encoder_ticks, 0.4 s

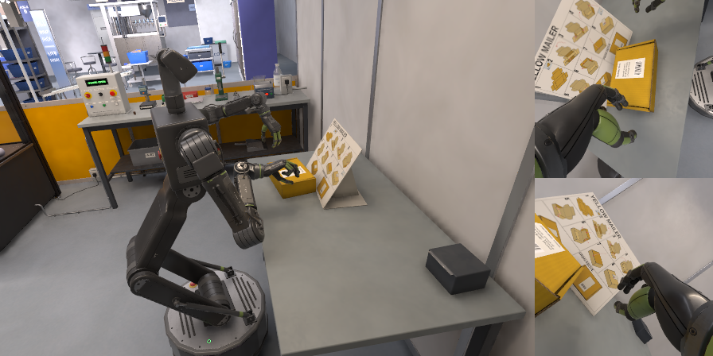R joints 17 24 -65 130 -55 -93 49, 418 -115 922, 64 -37 -67, 74 7 67, 22, tips 15 28 124, 24 65 126, 7 65 125, -10 40 66, -21 39 60. L joints 61 53 -51 104 83 -86 -17, 460 231 959, -12 20 -97, -48 85 23, 50, tips 15 -14 124, 24 -79 126, 6 -80 125, -10 -40 66, -21 -39 60. Torso joints 416. Base. Camera -82 -1120 1530, 31 82 -47, 92 -39 -8
2238,2320,1314,3524,1417,986,2606,22,15,28,124,24,65,126,7,65,125,-10,40,66,-21,39,60,2746,2648,1463,3226,2995,1073,1858,50,15,-14,124,24,-79,126,6,-80,125,-10,-40,66,-21,-39,60,416,0,0,2048

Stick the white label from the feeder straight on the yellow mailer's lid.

done
